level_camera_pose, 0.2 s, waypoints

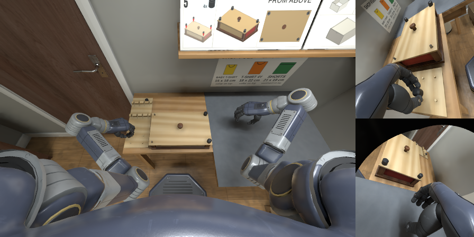R 336 576 316, 0 100 0, -92 0 38, 42, tips 15 18 124, 21 75 126, 4 76 126, -13 76 122, -27 78 110. L -267 638 265, 0 100 0, -87 0 -49, 14, tips 15 -33 124, 24 -62 125, 6 -62 125, -10 -42 56, -22 -42 51. Base. Head 0 60. Camera 724, 0 87 50, 100 0 0
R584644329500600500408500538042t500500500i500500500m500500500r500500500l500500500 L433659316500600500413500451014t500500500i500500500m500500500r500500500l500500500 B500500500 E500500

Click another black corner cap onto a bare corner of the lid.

R584644329500600500408500539042 L439653315500600500413500451001t501488496i499506499m500506498
